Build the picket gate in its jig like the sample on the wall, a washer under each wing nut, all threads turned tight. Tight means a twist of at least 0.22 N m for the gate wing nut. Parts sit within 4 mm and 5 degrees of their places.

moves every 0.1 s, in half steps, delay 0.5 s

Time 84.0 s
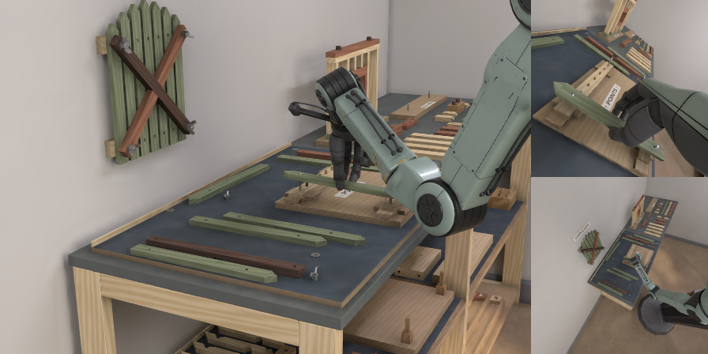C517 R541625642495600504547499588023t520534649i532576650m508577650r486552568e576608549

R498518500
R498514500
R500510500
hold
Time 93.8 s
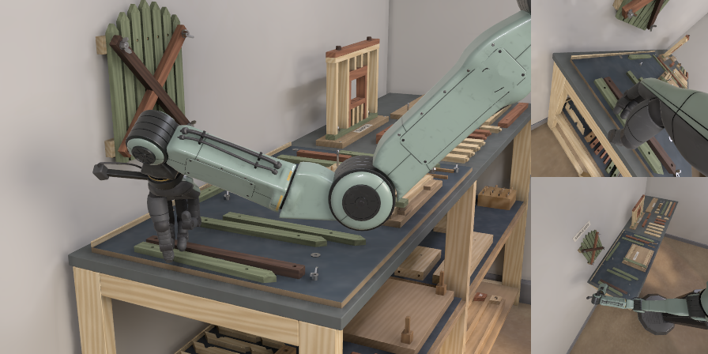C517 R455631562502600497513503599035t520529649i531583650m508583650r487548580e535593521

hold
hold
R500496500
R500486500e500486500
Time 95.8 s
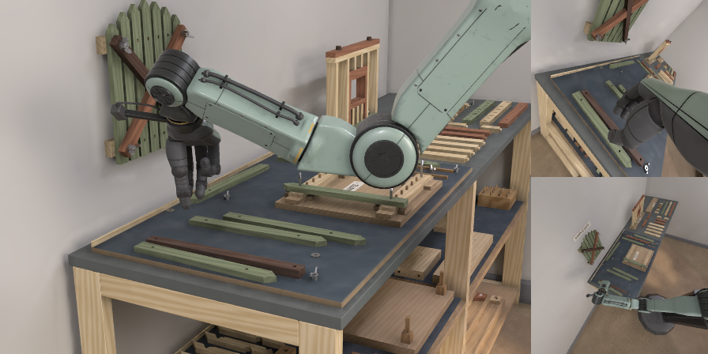C517 R463604563500600500517500599035t520529649i531583650m508583650r487548580e543576520

R500498500
hold
R506502499t500499500i500501500m500501500
R515514494500498500500
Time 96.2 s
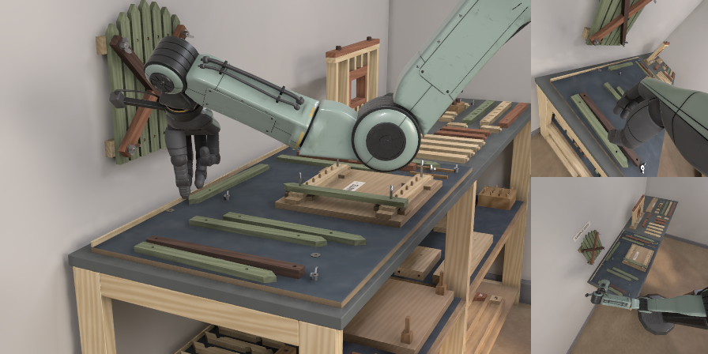C517 R463601563500600500517500599035t520529649i531583650m508583650r487548580e543569520

R529526491498492499500
R543536489495476495500i500501500
R554546486491462490500
R558550485491454488500
R558552484490450486500
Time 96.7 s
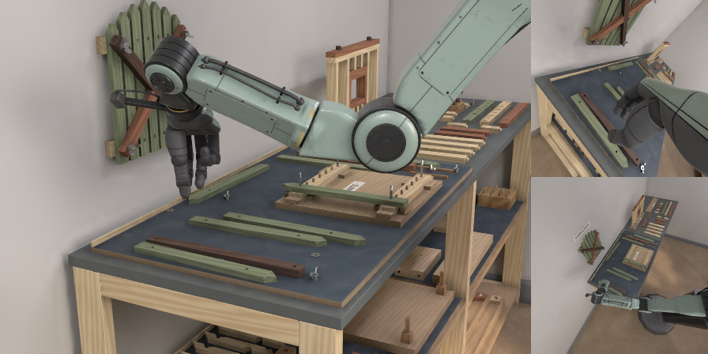C517 R463601563500600500517500599035t520529649i531583650m508583650r487548580e544570520

R557552482492448485500
R557552482494450485500
R554550484495460489500
R546546486498472492500
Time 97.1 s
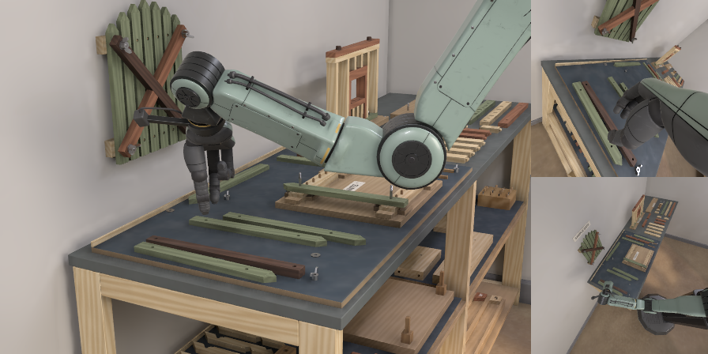C517 R472609560505600497500503600037t520528649i531584650m509584650r487548580e555577519

R531538490499486496500
R516528496500496498500
R506516499
hold
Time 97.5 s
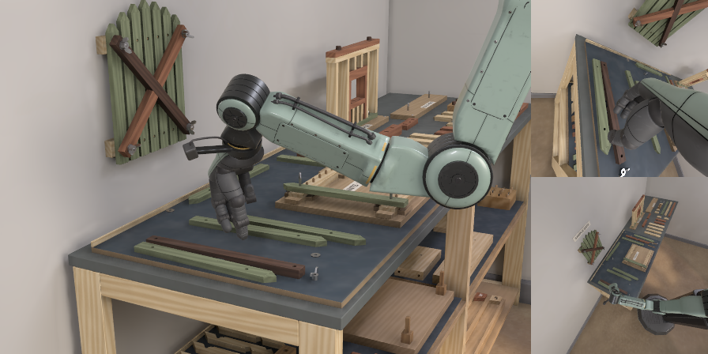C517 R485620556517598495463511592037t520528649i531584650m509584650r487548580e572584517

hold
hold
hold
R498508500
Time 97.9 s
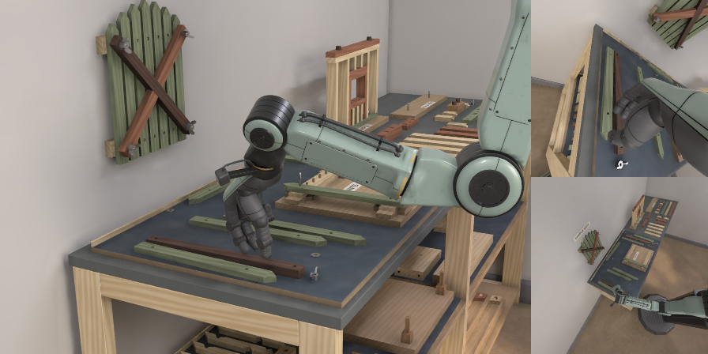C517 R493628554521598497451513586037t520528649i531584650m509584650r487548580e581586515

R498516500
R500520500
R500522500
R500520500
R500514500
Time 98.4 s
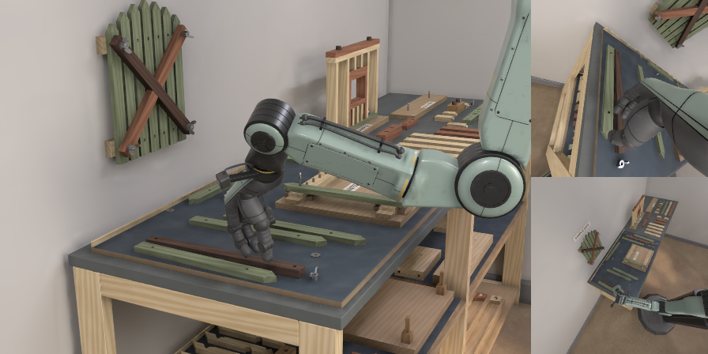C517 R493629554522598497452514586037t520528649i531584650m509584650r487548580e582586515

hold
hold
R499504496
R496504491
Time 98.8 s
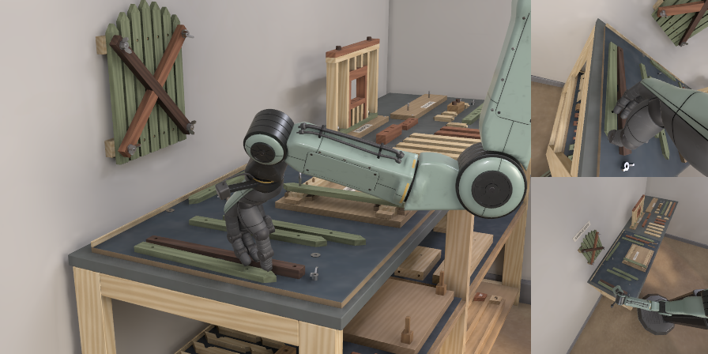C517 R493634554522598497452514586037t520528649i531584650m509584650r487548580e582586515

R495502487
R493502487
R493502487
R493502487
R493502487
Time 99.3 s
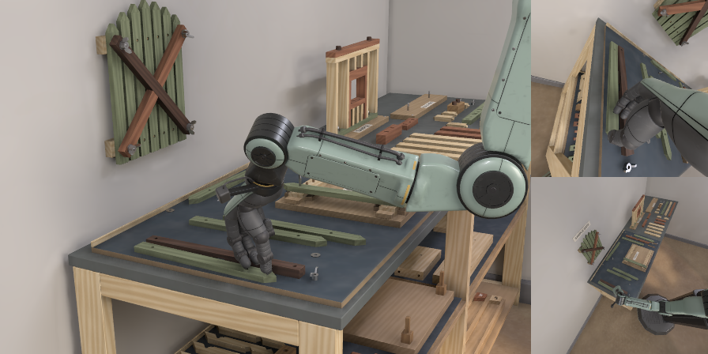C517 R493635554521598497452513587037t520528649i531584650m508584650r487548580e582587515

R493502487
R495502487
R495502487
R493504487
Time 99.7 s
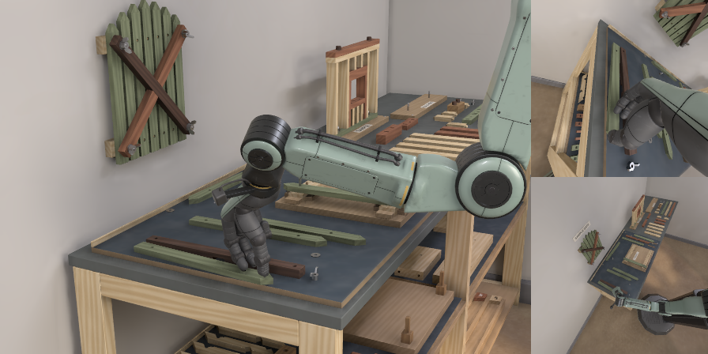C517 R491635552521598497452513587037t520528649i530584650m508584650r487548580e581586515

R493504487
R493502487
R495502489
R493502489
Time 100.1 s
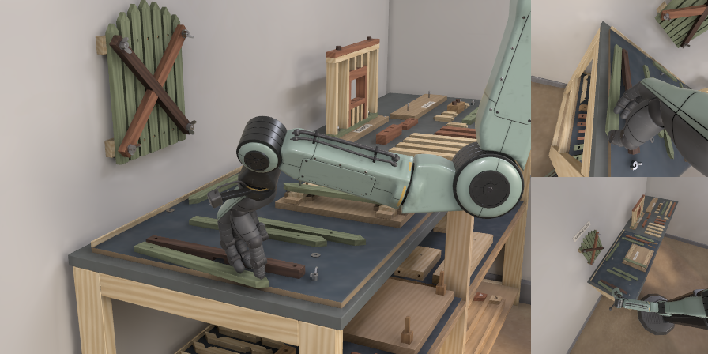C517 R490635549521598497452513587037t520528649i530584650m508584650r487548580e580586514

R493500489
R493498489
R493500489
R493500489
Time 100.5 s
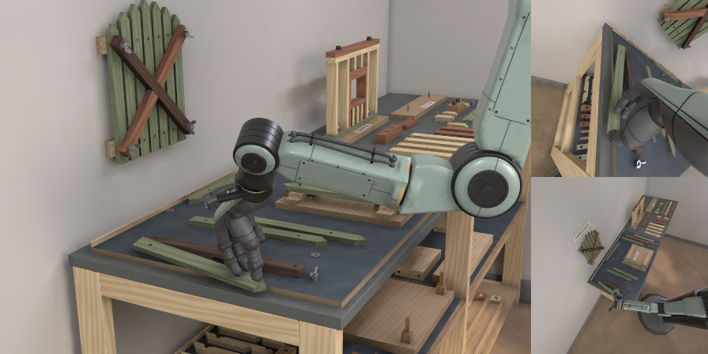C517 R488635547522598497452513587037t520528649i531584650m508584650r487548580e579586514

R495500489
R495500489
R493500489
R493500489
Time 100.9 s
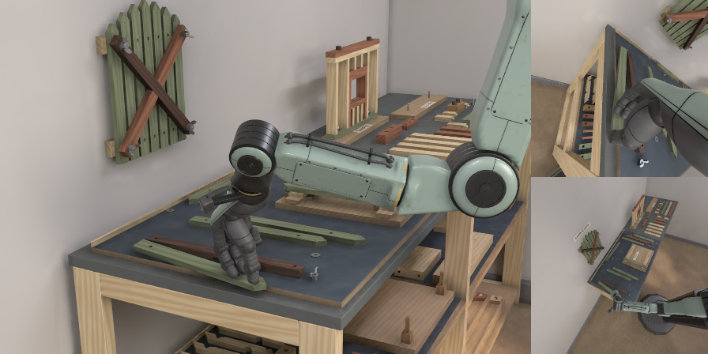C517 R487635544522598497452513586037t520528649i531584650m508584650r487548580e578586514

R494498491
R490486500
R484474512500496500500
R479478522499478502500
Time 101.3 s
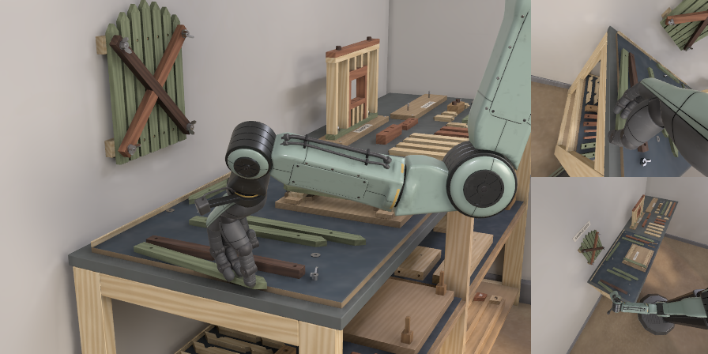C517 R486635542522598497452513586037t520528649i531584650m508584650r487548580e577585513

R479492524500456506500
R483500523500446508500
R483498521500444508500
R484498518498444507500
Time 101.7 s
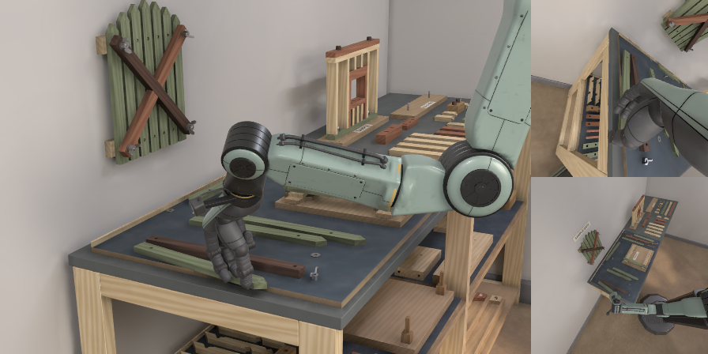C517 R484634540522598497452514586037t520528649i531584650m508584650r487548580e575585513

R484500518498444507500
R484500520498444509500
R484500520496444509500
R486500518494444508500
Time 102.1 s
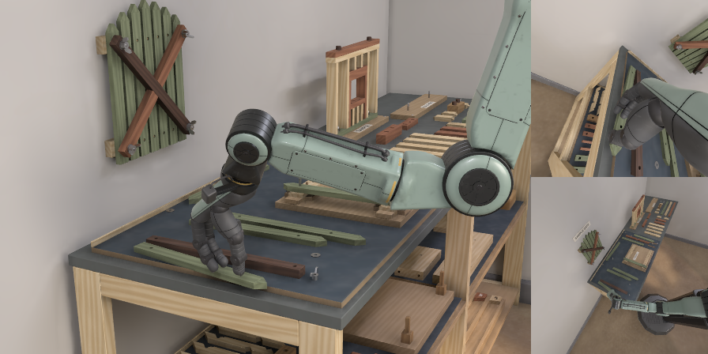C517 R479632545519598502429512570037t520528649i531584650m508584650r487548580e577585515

R484500520493444506500
R483498521495444505500
R483500521495444503500
R483500521492444502500
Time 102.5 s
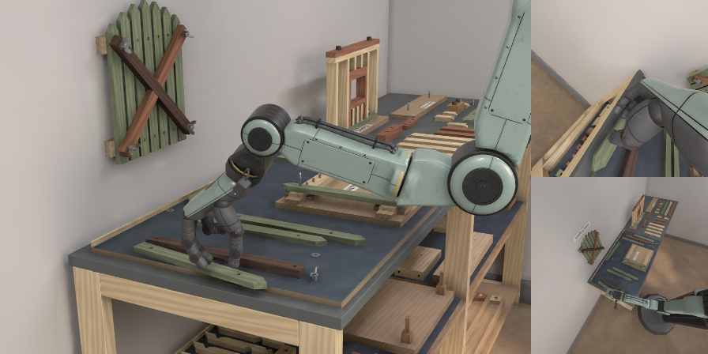C517 R475631550512599507406509534037t520528649i531584650m508584650r487548580e580586517

R483498523492444502500
R481498523492444502500
R480498526492446502500
R480498526494462501500
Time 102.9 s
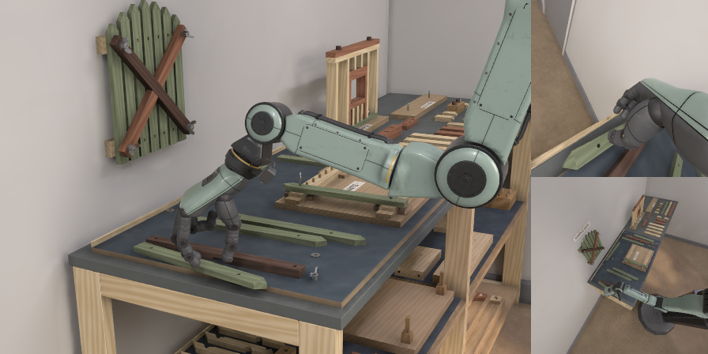C517 R471631554504600507401505491037t520528649i531584650m508584650r487548580e576585523

R479498524498478500500
R489498513500490500500
R497498503
hold
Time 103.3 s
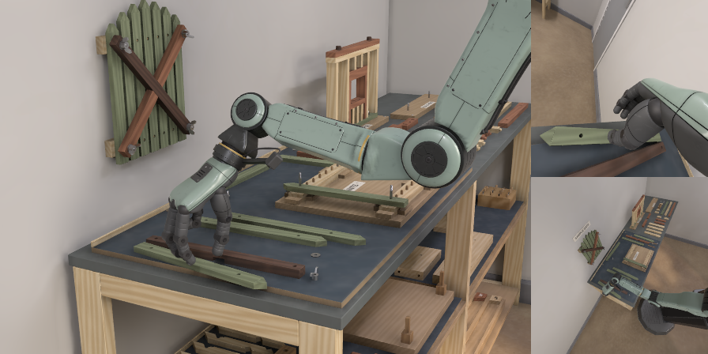C517 R467631559501600502413502450037t520528649i531584650m508584650r487548580e565579533

hold
R518500498500488500500
R533500494500474500500
R539500492500472500500
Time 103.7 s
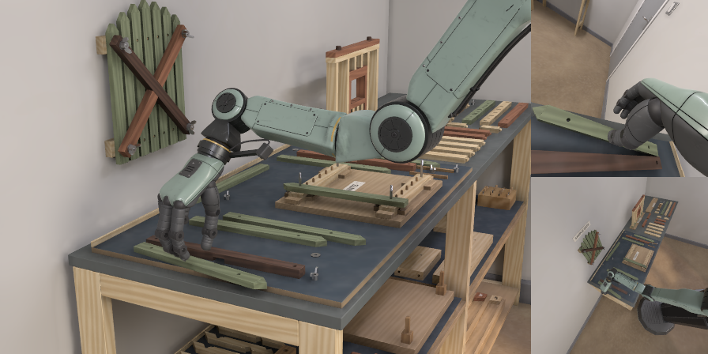C517 R463631563500600500425500434037t520528649i531584650m508584650r487548580e555572541

R535500493500478498500
R521502495500488498500
hold
R500500500
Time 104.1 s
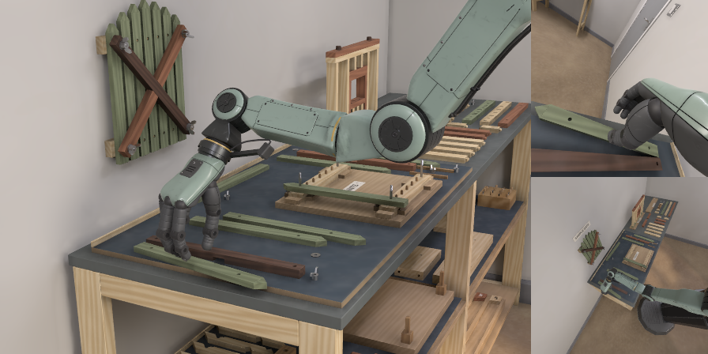C517 R465631563500600500428500431037t520528649i531584650m508584650r487548580e556572541

hold
R500500500
R500510500
R500522500500498500500
